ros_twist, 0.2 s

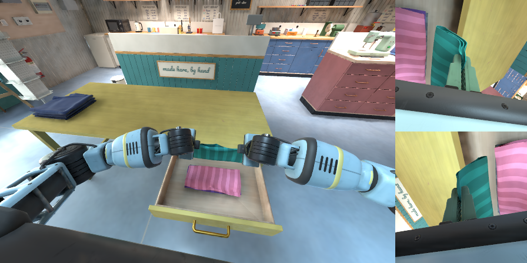R 558 -133 923, 64 0 -77, -77 1 -64, 3. L 554 96 923, 64 -2 -77, 77 1 64, 3. Base. Head 9 43. Camera 171 12 1367, 72 11 -68, 15 -99 0

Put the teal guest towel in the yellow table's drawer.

right_twist: {linear: {x: 0.054, y: -0.008, z: -0.049}, angular: {x: 0.00, y: -0.02, z: 0.00}}
right_gripper: {position: 0.000}
left_twist: {linear: {x: 0.051, y: -0.015, z: -0.050}, angular: {x: 0.00, y: 0.00, z: 0.00}}
left_gripper: {position: 0.000}
cmd_vel: {linear: {x: 0.000, y: 0.000}, angular: {z: 0.00}}
head: {pan: 0.00, tilt: 0.00}
